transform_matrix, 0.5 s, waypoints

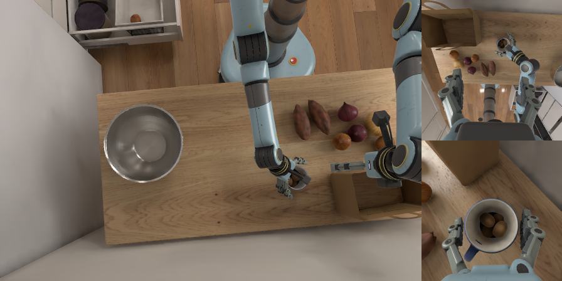R 663 -62 54, 36 52 -78, 82 -57 0, 104. L 628 0 418, 0 0 -100, 0 -100 0, 104. Camera 613 -349 1206, -9 1 -100, 9 100 0
right matrix: 0.444 0.822 0.358 0.663 0.639 -0.570 0.516 -0.062 0.628 -0.001 -0.778 0.054; gripper: 0.104
left matrix: 1.000 0.000 0.002 0.628 0.000 -1.000 -0.001 0.000 0.002 0.001 -1.000 0.418; gripper: 0.104

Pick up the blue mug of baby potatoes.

right matrix: 0.444 0.821 0.359 0.662 0.639 -0.571 0.515 -0.062 0.628 0.000 -0.778 0.053; gripper: 0.065
